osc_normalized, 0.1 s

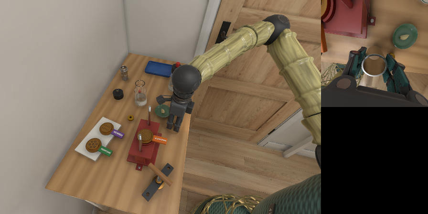R 594 -137 80, 0 -1 -100, 18 -98 1, 53. Camera 489 228 628, 28 -56 -78, -85 -52 7

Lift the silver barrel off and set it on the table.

[0.001, -0.001, -0.033, -0.001, -0.003, 0.019, 0.23]
